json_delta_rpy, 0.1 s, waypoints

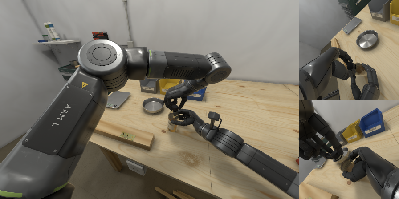R 534 73 91, 1 94 -33, 100 -1 1, 45, tips 15 17 124, 21 77 125, 5 78 126, -13 75 122, -28 83 110. L 534 79 162, 0 0 -100, -6 -100 0, 22, tips 19 -26 125, 24 -65 125, 6 -63 126, -10 -42 56, -22 -42 51. Camera 163 34 468, 74 34 -58, 38 -92 -6

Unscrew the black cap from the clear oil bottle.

{"right": {"position": {"x": 0.0, "y": -0.1, "z": -6.4}, "rotation": {"roll": -0.3, "pitch": 0.7, "yaw": -0.2}, "grip": 0.32, "thumb": {"thumb_x": 2.2, "thumb_y": 50.0, "thumb_z": -22.0}, "index": {"index_x": -0.4, "index_y": -27.1, "index_z": -7.3}, "middle": {"middle_x": -0.1, "middle_y": -22.6, "middle_z": -7.6}, "ring": {"ring_x": 0.9, "ring_y": -9.3, "ring_z": -2.4}, "little": {"little_x": 0.0, "little_y": 0.6, "little_z": 0.0}}, "left": {"position": {"x": 0.6, "y": -0.9, "z": -0.5}, "rotation": {"roll": 0.1, "pitch": 0.0, "yaw": 27.6}, "grip": 0.09, "thumb": {"thumb_x": 0.2, "thumb_y": -1.6, "thumb_z": -0.1}, "index": {"index_x": 0.1, "index_y": 0.6, "index_z": 0.3}, "middle": {"middle_x": 0.0, "middle_y": 1.3, "middle_z": 0.0}, "ring": {"ring_x": 0.1, "ring_y": -0.1, "ring_z": 0.4}, "little": {"little_x": -0.2, "little_y": 0.7, "little_z": 0.4}}}
